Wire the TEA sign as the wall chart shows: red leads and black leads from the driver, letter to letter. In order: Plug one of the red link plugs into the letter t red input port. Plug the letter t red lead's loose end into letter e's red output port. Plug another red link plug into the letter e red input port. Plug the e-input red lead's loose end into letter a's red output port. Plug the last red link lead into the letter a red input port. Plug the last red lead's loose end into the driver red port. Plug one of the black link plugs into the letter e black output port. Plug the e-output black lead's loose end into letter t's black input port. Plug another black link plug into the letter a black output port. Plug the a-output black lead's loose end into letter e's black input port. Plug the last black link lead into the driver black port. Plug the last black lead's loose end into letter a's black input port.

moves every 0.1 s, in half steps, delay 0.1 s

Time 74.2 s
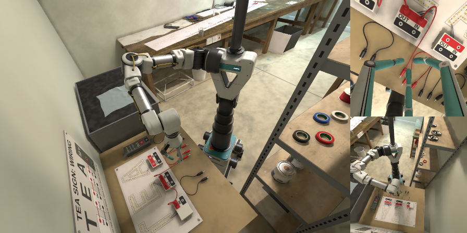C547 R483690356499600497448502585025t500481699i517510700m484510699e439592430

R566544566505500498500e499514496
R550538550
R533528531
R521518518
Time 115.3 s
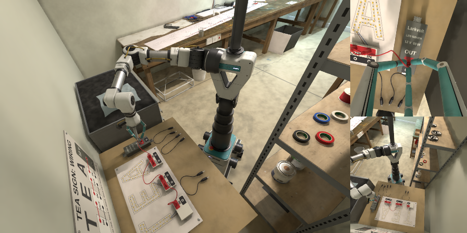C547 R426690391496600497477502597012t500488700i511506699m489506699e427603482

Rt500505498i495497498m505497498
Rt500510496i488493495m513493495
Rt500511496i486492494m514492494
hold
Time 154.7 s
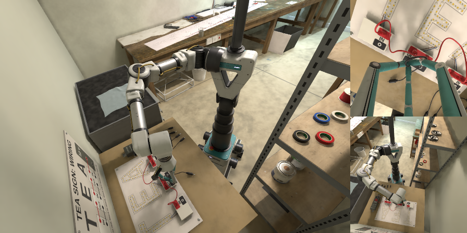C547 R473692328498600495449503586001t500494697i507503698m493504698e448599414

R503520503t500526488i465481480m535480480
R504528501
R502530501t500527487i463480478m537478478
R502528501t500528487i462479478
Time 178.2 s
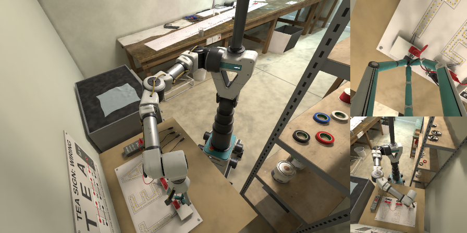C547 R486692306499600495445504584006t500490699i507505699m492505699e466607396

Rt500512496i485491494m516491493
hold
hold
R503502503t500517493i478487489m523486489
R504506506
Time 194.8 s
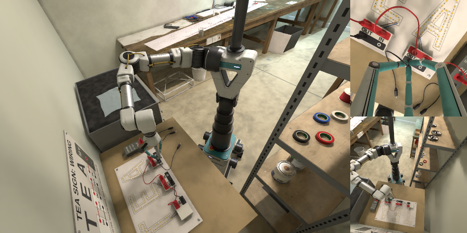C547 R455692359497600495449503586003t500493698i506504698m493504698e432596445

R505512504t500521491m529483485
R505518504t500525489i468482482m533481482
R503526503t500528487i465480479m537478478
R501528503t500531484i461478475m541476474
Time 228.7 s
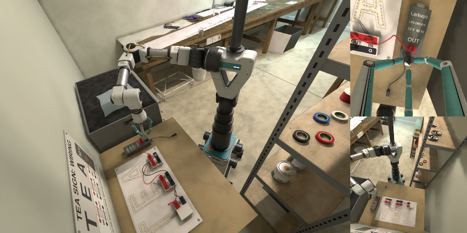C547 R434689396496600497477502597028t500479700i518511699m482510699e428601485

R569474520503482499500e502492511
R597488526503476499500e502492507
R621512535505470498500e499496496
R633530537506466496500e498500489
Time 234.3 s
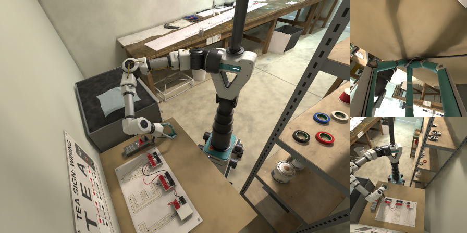C547 R476707407552578536443500583007t500487699i503508696m494507697e427614462

R504482499492502512500
R504468495483502524500t500514496i494488497m508492496e499462533
R501456490476502538500t500511497i497490498m505494498
R499452478467502550500i496489497
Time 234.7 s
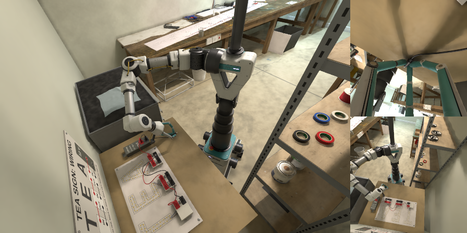C547 R476705407547582532444500583006t500488699i504507697m495506697e426611465

R497456471462502559500t500512496m504494498
R494462462458504564500t500513495i494489496m505494497
R493468455455504567500t500515495i492488495m507492496
R492474452454504569500t500516494i490487494m509491495e509448474
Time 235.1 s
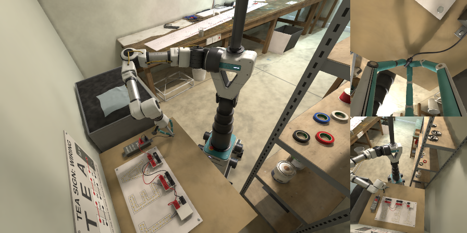C547 R472698400512599509446499584007t500487699i504507697m495506697e427599470

R491476448454504569500t500517494i489486494m510491495e516446444
R491480448454504569500e521448418
R490482450455504567500m511491495
R488482449455504567500
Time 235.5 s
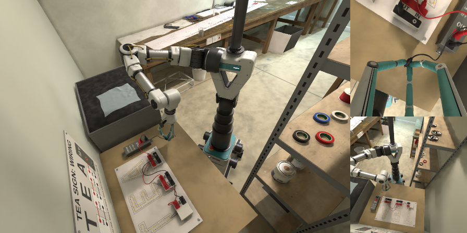C547 R467695391476596486448499585006t500487699i504506697m495506697e429592461

R487484448455504567500
R479490446456504565500
R471496449459504562500
R461504454463504555500e549548386
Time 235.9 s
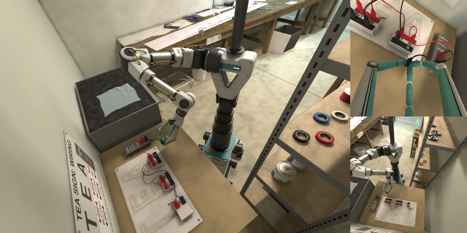C547 R462691380441573464450501586006t500487699i504506697m495506696e437590437

R455510460469504546500e541550415
R458514470476502536500
R467514480482502527500
R481512489
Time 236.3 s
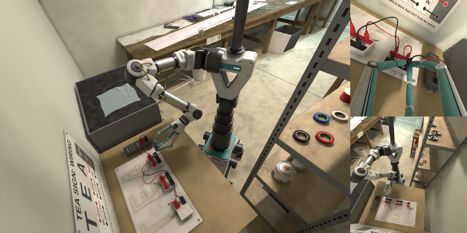C547 R453691372423545454451504587006t500487699i504506697m495506696e444598420

R491510495495500509500t500511496i495490496m504495497
hold
Rm504495498
hold
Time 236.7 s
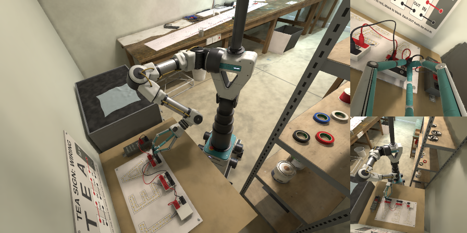C547 R450692370420537452450504587006t500487699i505507697m495506696e446602416

hold
R503498503501500496500
R504498501505500493500
R502498501507502487500
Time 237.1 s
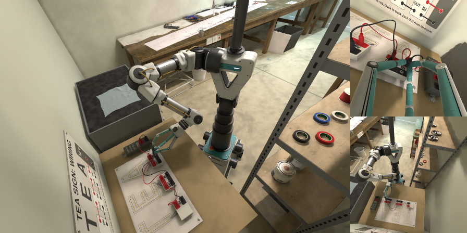C547 R450693370420537453450504587006t500487699i505507697m495506696e446602416

R502496501510502483500
R503496499512500479500
R502496501512500479500
R502498501509500482500
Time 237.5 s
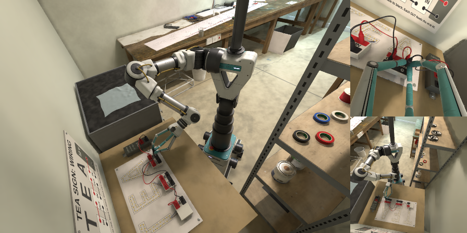C547 R450693371424547456452504587006t500487699i505507697m495506696e443598422

R503500499507500486500i493490496
R503504499
R502510501
R504514501
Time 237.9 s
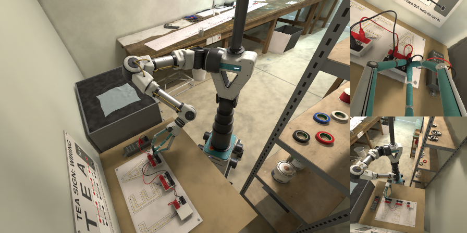C547 R450694371429556458452505588006t500487699i505507697m495506696e440595427

R502514501
R502508501
Ri492489495m505494498
Rt500513496i490488494m507493497
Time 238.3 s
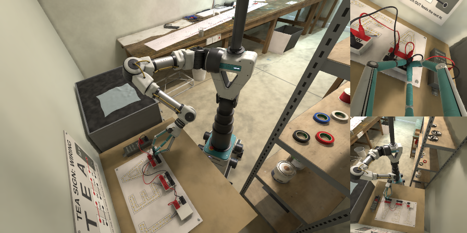C547 R450697371429556458452505588006t500487699i505507697m495506696e440597427

Rt500515495i487487493m509492496
Rt500516495i486487492m510492495
R502502501
R502504501
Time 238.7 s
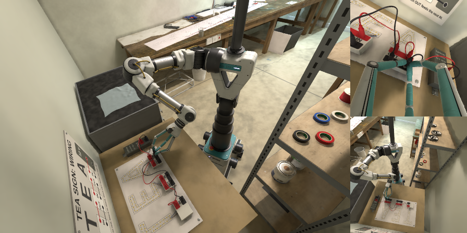C547 R450697371429556458452505588005t500488699i504506697m496506696e440597427

R502506501
R502508501
R501512503
R502512501i488489494m510491495
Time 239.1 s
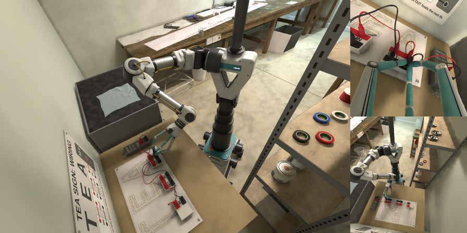C547 R450698371429556458452505588005t500488699i504506697m496505696e440598427

R500512500
R500510500t500514495
Rt500508498i491489495m504498499
Rt500502500i498493498m497502502
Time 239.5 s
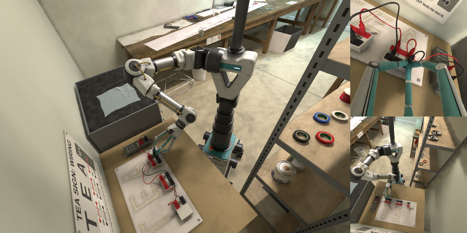C547 R451699371429556458452505587000t500492697i504507697m498500694e440599426

Rt500500501i500494499m495504503
hold
Rt500503499i500496499
Rm500501500
R496498499t500499500i504498501m497502501
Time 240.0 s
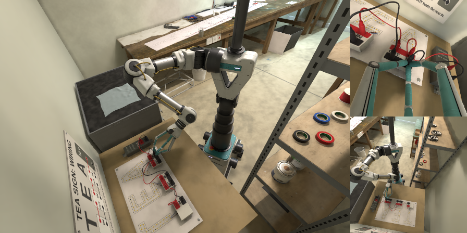C547 R451699371429556458452505587004t500490698i504507697m493504697e440599426

R496494499t500493501i509501502m493505502
R496488499t500489502i513503503m490506503
R496484499503500499500t500490502i512504502m489506503
R496484499508500490500i507503501m490506503
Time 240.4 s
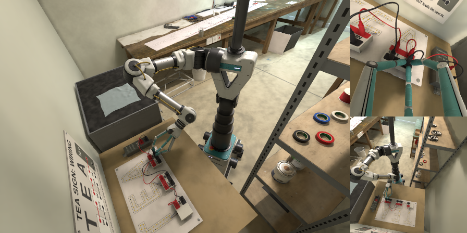C547 R451698371429556458452505588015t500484699i512508699m490505697e440598426

R496484499515500476500t500499500i502501500m491506502e478456560
R493480495526498458500m492505502e460464607
R491476490534496446500i499500500e450478635
R490472488537494437500
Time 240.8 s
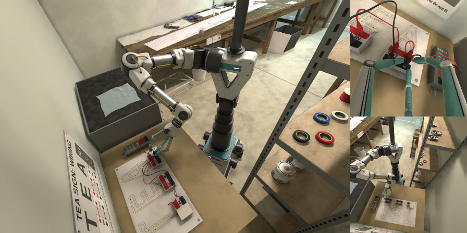C547 R450697371436568463452503588030t500479700i518510700m481511700e437593435

R488472485538494435500m502499500
R488470481539494433500m504498499
R488474481536494434500m504497499
R490478481531494443500
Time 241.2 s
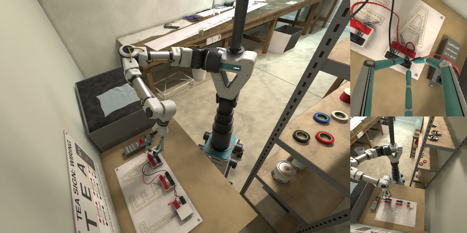C547 R449695370468593481451501587030t500479700i517510700m480512700e431592453

R491484488522496457500t500504500i497498500m504498500
R496490492513498475500t500509500i492495500m508496500
R501494498t500502499i499499499m502499499
Rt500506498i493495497m509495497
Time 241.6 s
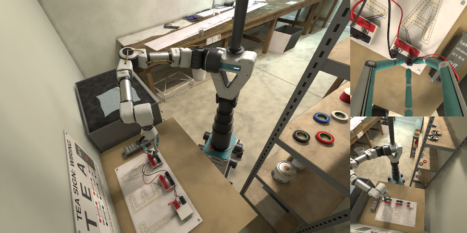C547 R449692369496600495449502586020t500484700i513508700m485509700e430595455

Rt500503500i498498500m503498500
Rt500503501i498499501
Rt500502501i499499502m501499501
Rt500504499i496497499m505497499
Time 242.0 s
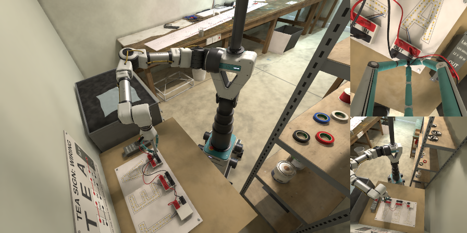C547 R449692369497600496449502586010t500488699i509506699m490506699e430596455

Rt500510496i488492495m513492495
Rt500516494i480488491m520488491
Rt500516494i481489491m520489491
Rm519489491
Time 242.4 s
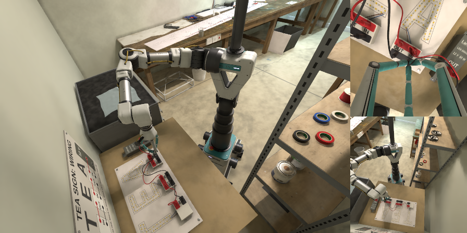C547 R449692369497600496449502586003t500491698i507504699m494504699e430596455

hold
hold
R504502501t500516493i480488490m520488490
R503506503i479487490m521488490
R503514503t500517493i479487489m522487489
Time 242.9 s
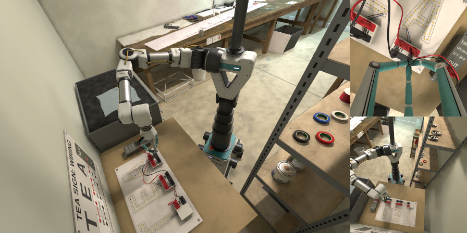C547 R449692369497600496449502586003t500492698i506504699m494504698e430596454

R503520503t500520492i475485487m525485487
R502524501t500522491i473483485m527484486
R502528501t500523490i471482484m528483485
hold
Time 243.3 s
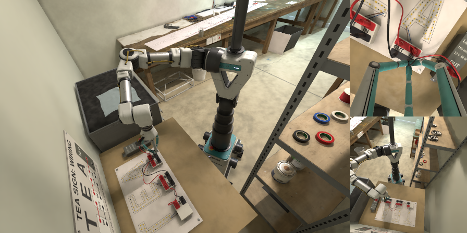C547 R450694369497600496449502586002t500492698i506505698m495504698e430597454

Rt500523490
Rt500524489i469481482m530482483
Rt500525489i468480482m531481483
hold
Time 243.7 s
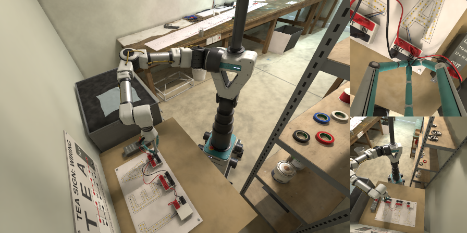C547 R450694369497600496449502586002t500493697i506505698m495504697e430597454

Rt500526489i467479481m532480482
R501510503t500519492i475484487m524485488
R501500503t500504498i492494496m507495497
R503498503t500490502i508503501m491504502
R503496503t500493502i506502501m492504502
R504492501t500488502i512506501m487507502
